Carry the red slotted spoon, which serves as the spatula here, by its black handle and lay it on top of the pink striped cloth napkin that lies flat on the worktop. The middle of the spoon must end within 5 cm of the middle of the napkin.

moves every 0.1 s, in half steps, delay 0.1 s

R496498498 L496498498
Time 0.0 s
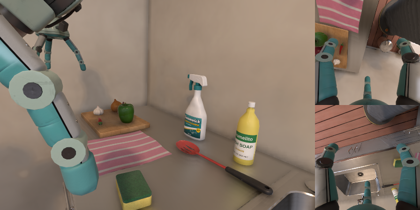C514 R469515265499600500520500598142t500418647i571541647m429541647e432475208 L414504397500600500480500402142t500582647i571459647m429459647e449464340

hold
hold
hold
L499496498
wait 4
Lt500499500i498501500m502501500
Lt500497500i494503501m506503501
L496498498t500479506i479512506m521512506
Lt500469507i479512505m521512505
Lt500469505i479512503m521512503
Lt500465500i479512501m521512501
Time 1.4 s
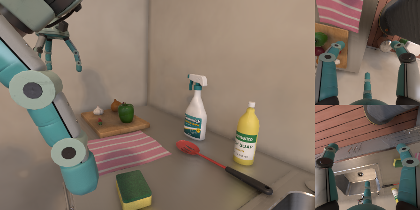C514 R469515265499600500520500598142t500418647i571541647m429541647e432475208 L414504397500600500480500402111t500563652i555468651m445468651e449464340

Lt500463493i479512499m521512499
Lt500463487i480512497m520512497
Lt500465482i483510496m517510496
Lt500469478i488507496m512507496
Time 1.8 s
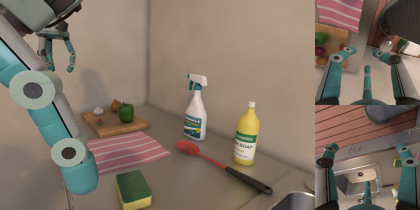C514 R469515265499600500520500598142t500418647i571541647m429541647e432475208 L414504397500600500480500402042t500517647i530482651m470482651e449464340

Lt500474476
Lt500480478
Lt500484481
Lt500491484
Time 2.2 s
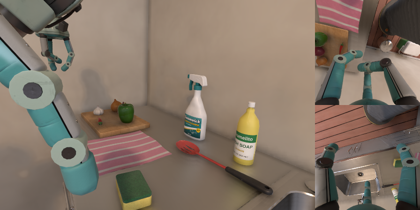C514 R469515265499600500520500598142t500418647i571541647m429541647e432475208 L414504397500600500480500402026t500480619i519489647m481489647e449464340

hold
Lt500500495
L496496498t500501496
L495494497t500501496
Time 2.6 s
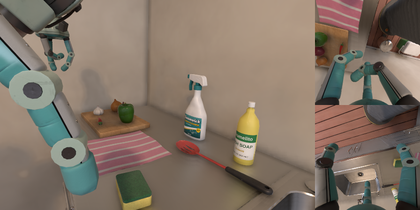C514 R469515265499600500520500598142t500418647i571541647m429541647e432475208 L414504397500600500480500402031t500472603i518489647m482489647e449464340

hold
hold
hold
hold
L515498493502502496500t500500501
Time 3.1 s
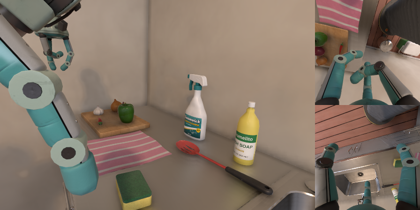C514 R469515265499600500520500598142t500418647i571541647m429541647e432475208 L414504397500600500480500402031t500473599i518489647m482489647e448463340

L537500486504504492500
L565504479505506491500t500499502
L586508473507508489500
L605512468507512489500t500499502
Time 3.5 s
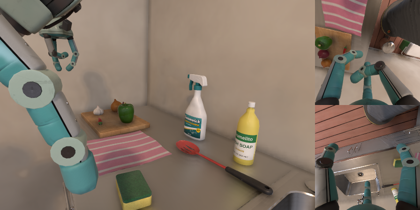C514 R469515265499600500520500598142t500418647i571541647m429541647e432475208 L421504395503600502478503402031t500472601i518489647m482489647e450465337

L617516464507514489500
L624520460507516489500
L629522459507518489500e526558430
L627524458507520489500
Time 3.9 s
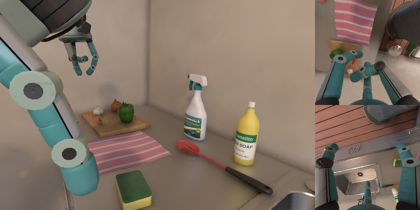C514 R469515265499600500520500598142t500418647i571541647m429541647e432475208 L440507390509599506471508405032t500471602i518489647m482489647e455473327

L627526458507520489500
L626528456508522488500
L626532456510522490500
L624534457510522490500
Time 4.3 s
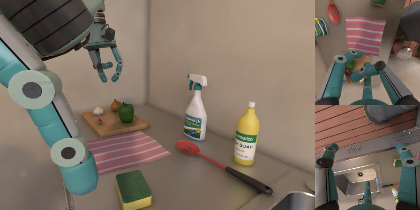C514 R469515265499600500520500598142t500418647i571541647m429541647e432475208 L462512383515598509460514409032t500471602i518489647m482489647e459483317

L624536457510522490500e517572464
L624538457510522490500e515574468
L624540457510522490500
L622542457511522491500e517584486
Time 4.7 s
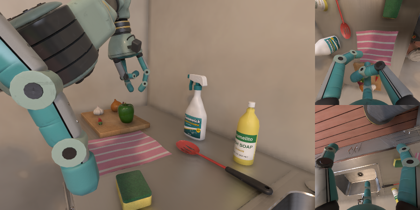C514 R469515265499600500520500598142t500418647i571541647m429541647e432475208 L483518377521597512450521416032t500471602i518489647m482489647e462495311

L620546458511522491500e515584490
L620548458511522491500e514590499
L620550461513520490500e515588509
L618554462513520490500e514590517
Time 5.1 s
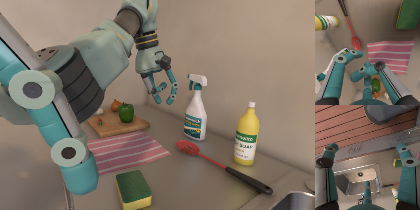C514 R469515265499600500520500598142t500418647i571541647m429541647e432475208 L504526370526595515441528424031t500471602i518489647m482489647e464508308

Re501502502 L619556464513520490500e512592528
L618560465513520490500
L615564468513518490500
L612570467511516491500
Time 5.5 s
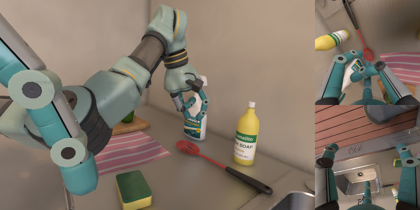C514 R469515265500600500520500598142t500418647i571541647m429541647e432475208 L525536365532593519435536433032t500471602i518489647m482489647e467522312

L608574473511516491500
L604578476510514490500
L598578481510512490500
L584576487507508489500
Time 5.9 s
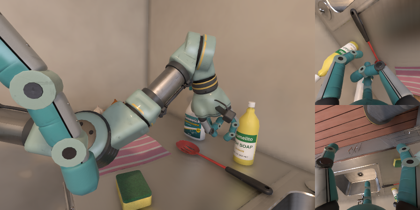C514 R469515265499600500520500598142t500418647i571541647m429541647e432475208 L543549360537590521431542442031t500471602i518489647m482489647e468533322

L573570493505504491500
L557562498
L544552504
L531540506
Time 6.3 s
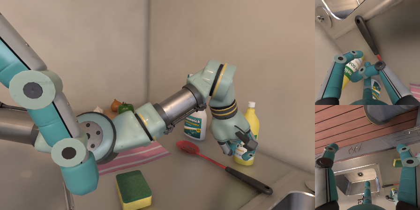C514 R469515265499600500520500598142t500418647i571541647m429541647e432475208 L555561359540589523431546444032t500471602i518489647m482489647e468535327

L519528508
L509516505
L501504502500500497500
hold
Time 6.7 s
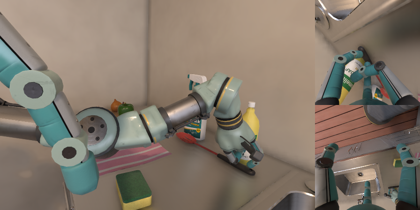C514 R469515265499600500520500598142t500418647i571541647m429541647e432475208 L559567360541588523431547444032t500471602i518489647m482489647e468534331

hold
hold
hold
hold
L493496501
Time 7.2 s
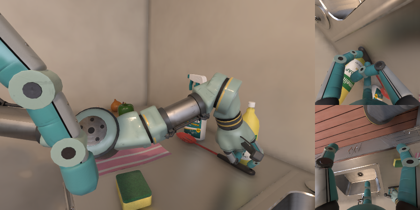C514 R469515265499600500520500598142t500418647i571541647m429541647e432475208 L560566360542588523432547444031t500471602i518489647m482489647e468534331

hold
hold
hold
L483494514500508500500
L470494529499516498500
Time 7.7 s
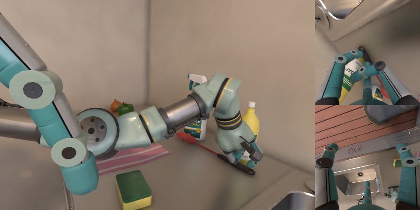C514 R469515265499600500520500598142t500418647i571541647m429541647e432475208 L559566360542588523432547444032t500471602i518489647m482489647e468534331

L460494552502528499500
L460494565504536499500
L466496576510542500500
L473498578511544501500
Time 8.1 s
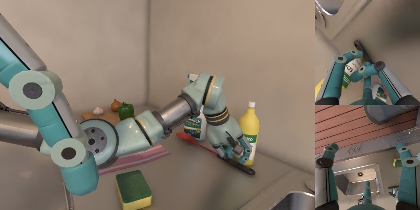C514 R469515265499600500520500598142t500418647i571541647m429541647e432475208 L555566367545588518425548454032t500471602i518489647m482489647e467541332

L484498579513546500500
L491498579512546498500
L500500574509542495500
L505500565506534495500
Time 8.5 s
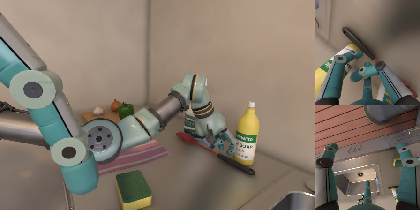C514 R469515265499600500520500598142t500418647i571541647m429541647e432475208 L552567380549587511416550477032t500471602i518489647m482489647e467542341

L510502551505526496500
L512500534504518499500
L508498519
R498498497 L502496506502504499500
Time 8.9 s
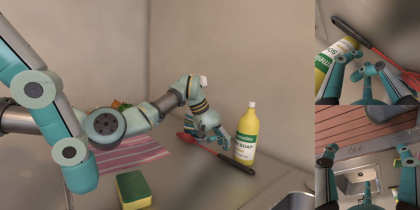C514 R469515266499600500520500598142t500418647i571541647m429541647e432475208 L554567389551586505415552494032t500471602i518489647m482489647e466538351

hold
hold
hold
L494504499
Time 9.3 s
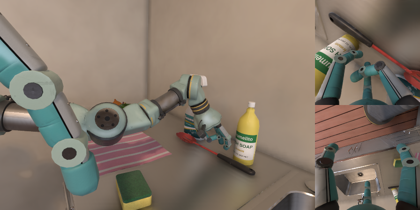C514 R469515265499600500520500598142t500418647i571541647m429541647e432475208 L555567390552585505415552496031t500471602i518489647m482489647e466537352

L494512499
L496522498
L496526498
L496526498
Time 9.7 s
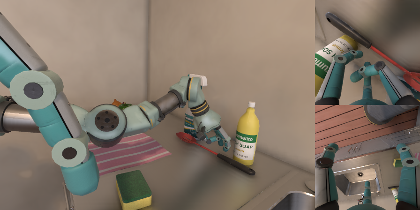C514 R469515265499600500520500598142t500418647i571541647m429541647e432475208 L555570391552585505415552496032t500471602i518489647m482489647e466538352

L495522497
L491512495
L488504492501502502500
L480498488501504504500
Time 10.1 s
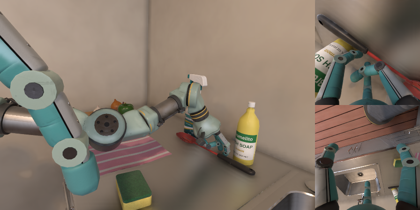C514 R469515265499600500520500598142t500418647i571541647m429541647e432475208 L555574391552585505415552495031t500471602i518489647m482489647e466541351

L474496483501506507500i500501499e498514501
L465496479500508510500i500502499e498516497
L459496477500508513500i501503499e496520495
L449494474498510514500i502504500
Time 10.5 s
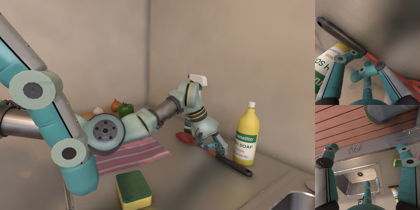C514 R469515265499600500520500598142t500418647i571541647m429541647e432475208 L552574388549587504413549498031t500471602i517489646m482489647e465543350

L440494473498512517500
L434494475499514518500i503502501
L433496479501514520500i503501502
L435496483499514518500i502500502
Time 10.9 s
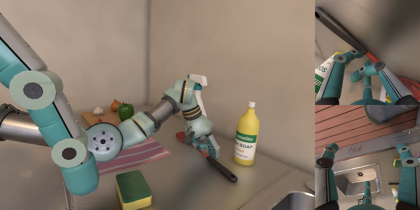C514 R469515265499600500520500598142t500418647i571541647m429541647e432475208 L543574384542591501409542503031t500471602i519491646m482489647e464548349

L439496487501514517500i501499502
L450498491501512514500i499500501
L461498495502508512500i498502499
L476494496500504510500i498505497
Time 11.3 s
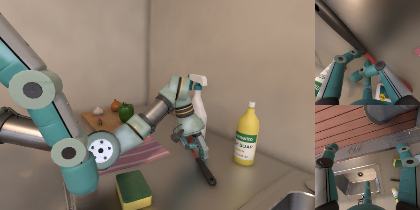C514 R469515265499600500520500598142t500418647i571541647m429541647e432475208 L534573382533594498406533511033t500471602i519487648m482489647e462553351

L490488497500502510500i498508496
L498476494501502514500i500508496
L500466490502500516500i501502499
L498458481501500517500i501497502
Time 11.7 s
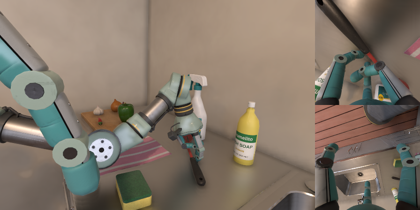C514 R469515265499600500520500598142t500418647i571541647m429541647e432475208 L532573382527596498405527513029t500471602i517494644m482489647e463551352

L496458475501500517500i501495503
L495462471502500516500
L492470471503500513500e512460483
L491480476i500499500e511474481
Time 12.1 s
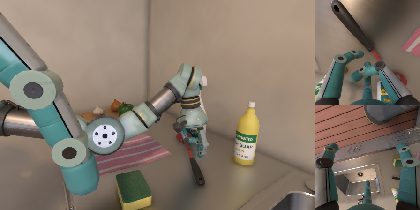C514 R469515265499600500520500598142t500418647i571541647m429541647e432475208 L532567378518598498402518513031t500471602i518490647m482489647e465542353

hold
hold
hold
L492496499500500500500
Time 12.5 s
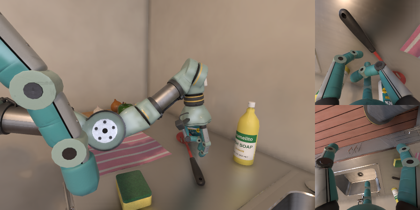C514 R469515265499600500520500598142t500418647i571541647m429541647e432475208 L532565376514599499402514513031t500471602i518490647m482489647e466539351

hold
hold
hold
L491496495
hold
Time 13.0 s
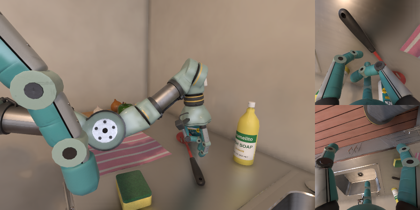C514 R469515265499600500520500598142t500418647i571541647m429541647e432475208 L532565376514599499402514513031t500471602i518490647m482489647e466539351

hold
hold
L490494497
hold
hold
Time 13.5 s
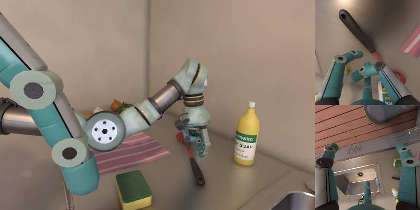C514 R469515265499600500520500598142t500418647i571541647m429541647e432475208 L531565376514599499402514513031t500471602i518490647m482489647e466540350

L491496492500498503500t500523520i510494488m490495488
L490496485499496506500t500553530i512493489m489494488
L491494476499492508500t500551523i509495489m491495489e507480479
L492494471500490510500t500535511m496497494e509476473
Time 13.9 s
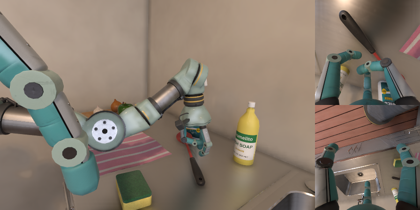C514 R469515265499600500520500598142t500418647i571541647m429541647e432475208 L531565375513599499402513512024t500494622i523486638m477487638e466539350

L491496466500488513500t500517503i501500497m499499497e507474474
L491500466501488514500t500507502e505474478
L491502469500488513500t500504502e505476481
L490506472500490510500t500501500
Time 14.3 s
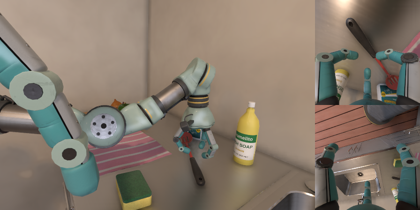C514 R469515265499600500520500598142t500418647i571541647m429541647e432475208 L531565371506600499400506505047t500531633i528484633m473484632e468535346

L490510477501492507500t500500499
L491514482501494507500
L493516488501496504500e502498493
L491514492e501502489
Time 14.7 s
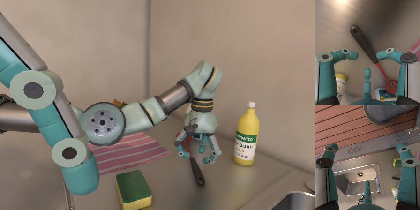C514 R469515265499600500520500598142t500418647i571541647m429541647e432475208 L531567367501600500400501500047t500531633i528484633m472484632e468534344

hold
L492502496
hold
hold
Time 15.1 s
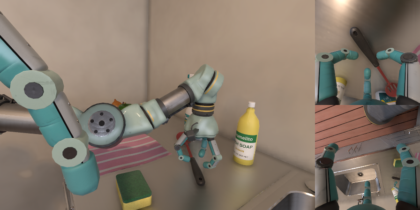C514 R469515265499600500520500598142t500418647i571541647m429541647e432474208 L530570366500600500400500499047t500531633i528484633m472484632e468534342

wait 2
L492498499
L493502498
L493506498e500502497
L492508496e502502493
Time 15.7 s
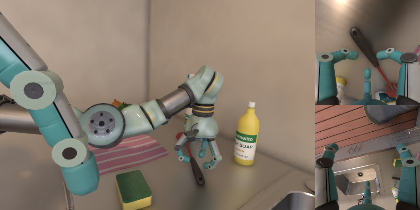C514 R469515265499600500520500598142t500418647i571541647m429541647e432474208 L531570366500600500400500499047t500531633i528484633m472484632e468535342

L492508496e501502489
L492508496
L493508498
L493510498
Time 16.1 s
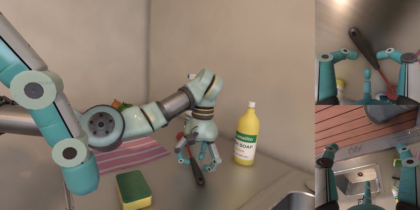C514 R469515265499600500520500598142t500418647i571541647m429541647e432475208 L530572366500600500400500499047t500531633i528484633m472484632e468535340

L493510498
L493510498500498500500
L493510498
L493510498
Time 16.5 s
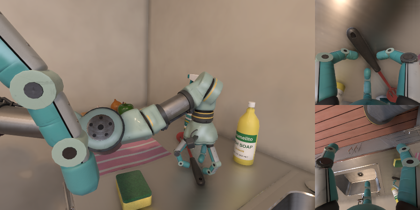C514 R469515265499600500520500598142t500418647i571541647m429541647e432475208 L531575366500600500400500499047t500531633i528484633m472484632e468537340

L492510499
L493508498
L493508498
L493496498
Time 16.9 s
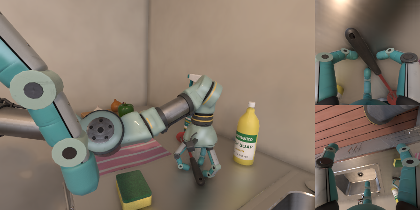C514 R469515265499600500520500598142t500418647i571541647m429541647e432475208 L530577366500600500400500498047t500531633i528485632m473484632e468538340

Li500499501
Lm500500501
hold
hold
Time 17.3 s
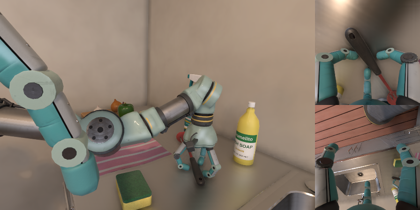C514 R469515265499600500520500598142t500418647i571541647m429541647e432475208 L530577366500600500400500499047t500532632i527484632m473484632e468538340

hold
Lt500498500i498501500m502501500
Lt500490500i491505500m509505500
Lt500489500i490506500m510506500
Lt500489500i490506500m510506500
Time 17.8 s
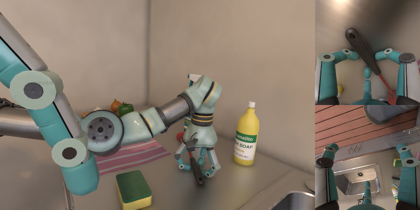C514 R469515265499600500520500598142t500418647i571541647m429541647e432475208 L530577366500600500400500499036t500526633i523487633m477487633e468538340

Lt500500499i498501499m502501499
Lt500492494i489508491m510506492
Lt500485489i481513483m518511484
Lt500481487i479514481m520513482
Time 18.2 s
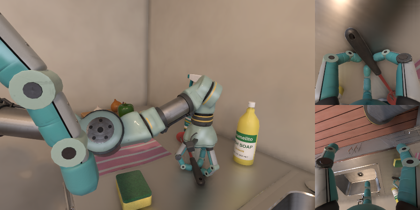C514 R469515265499600500520500598142t500418647i571541647m429541647e432475208 L530577366500600500400500499024t500523632i516489630m485490630e468538340

Li486513489m513511489
L492486496t500478486i491514494m509513493
L489478496i493514495
L484462492t500478485i493515493m509514492e505480481
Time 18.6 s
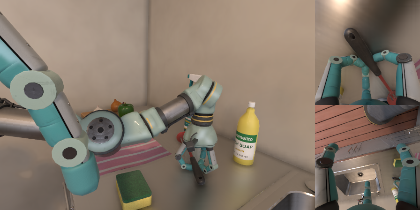C514 R469515265499600500520500598142t500418647i571541647m429541647e432475208 L530576366500600500400500499015t500522632i506490627m493490627e468538340

L475450491t500480485m508515490e505472461
L470438488t500480486i495515493m506515491e504464451
L466430486t500481486i498514494m504514492e505450445
L469438486t500482487i499514496m503514494e504450453
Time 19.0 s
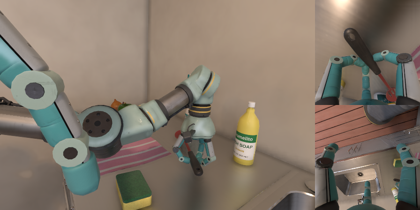C514 R469515265499600500520500598142t500418647i571541647m429541647e432475208 L528569365500600499400500499014t500522633i506490627m493491628e469534335

L473450488t500483487i501513497m502513495
L481470492i502513497m501513495
Li503513498m500513496
Lm499512496
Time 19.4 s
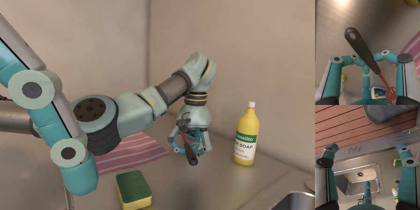C514 R469515265499600500520500598142t500418647i571541647m429541647e432475208 L524562363500600499400500499015t500523633i507491628m492491628e469527327

L496494498
hold
Lt500482486i504513498m499513496
hold
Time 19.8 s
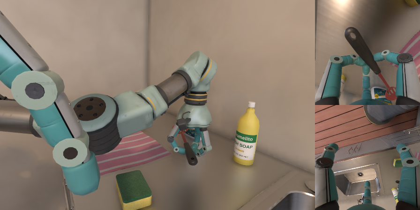C514 R469515265499600500520500598142t500418647i571541647m429541647e432475208 L524562363500600500400500499015t500523633i508491628m492492629e469527327

hold
L500494500t500481486m499514496
Lt500480485i503513499
hold
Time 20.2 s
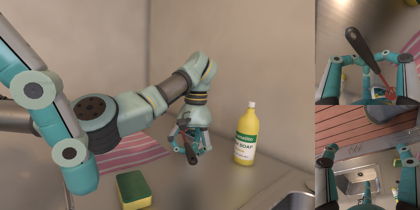C514 R469515265499600500520500598142t500418647i571541647m429541647e432475208 L524562363500600500400500499015t500523633i508492628m492492629e469527327

hold
hold
L480492501e498496484
L461488505e496486463
L436486513t500481485i504513499m498513496e491478441
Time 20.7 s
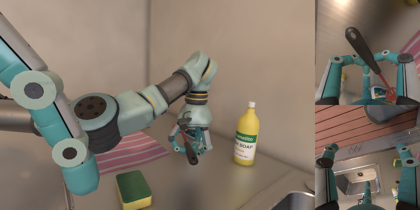C514 R469515265499600500520500598142t500418647i571541647m429541647e432475208 L524561364500600500400500499015t500523633i508491628m492492629e469527327

L416486516502502499500e492474435
L395488519503506500500
L381492520501510502500
L372496522501514502500t500477482i502514497m501514495
